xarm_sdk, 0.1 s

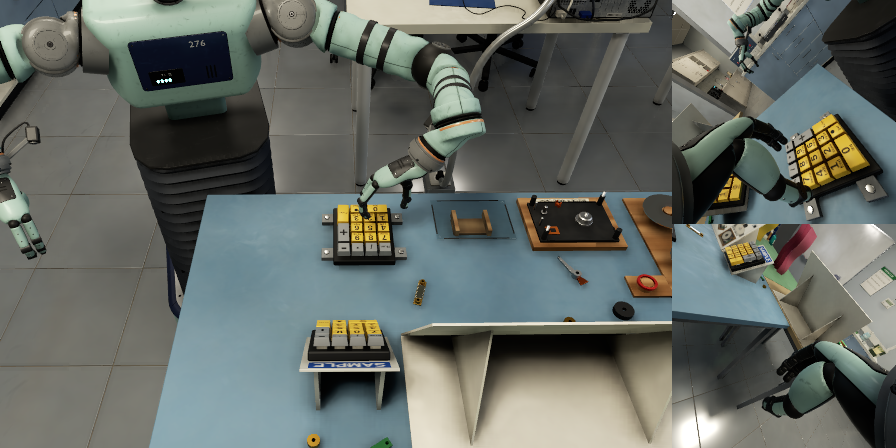R 494 -268 929, 4 2 -100, 95 30 4, 32, tips 13 17 105, 18 62 105, 3 62 106. L 523 311 894, 0 -6 -100, -4 100 -6, 60, tips 12 -3 104, 18 -76 105, 3 -76 106. Base. Camera 1173 62 1575, -67 16 -72, 24 97 0
right.set_servo_cartesian([493.6, -268.5, 929.4, 177.7, -0.5, 107.3])
right.set_gripper_position(339)
right.move_thumb(12.9, 17.0, 104.9)
right.move_index(17.5, 61.7, 105.4)
right.move_middle(3.1, 61.7, 105.5)
left.set_servo_cartesian([523.1, 310.8, 893.8, -176.5, 0.1, -177.8])
left.set_gripper_position(637)
left.move_thumb(12.4, -2.7, 104.3)
left.move_index(17.5, -75.7, 105.3)
left.move_middle(3.2, -75.6, 105.5)
base.move(0.0, 0.0, 0.0)

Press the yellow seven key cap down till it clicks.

right.set_servo_cartesian([493.7, -268.7, 929.2, 177.7, -0.5, 107.3])
right.move_thumb(13.0, 16.7, 104.9)
right.move_index(17.5, 62.2, 105.4)
right.move_middle(3.1, 61.3, 105.4)
left.set_servo_cartesian([516.2, 327.5, 911.7, -177.0, 0.0, -169.0])
left.set_gripper_position(639)
left.move_thumb(12.4, -2.3, 104.3)
left.move_index(17.5, -75.3, 105.3)
left.move_middle(3.3, -75.4, 105.5)
base.move(0.0, -0.1, 0.0)
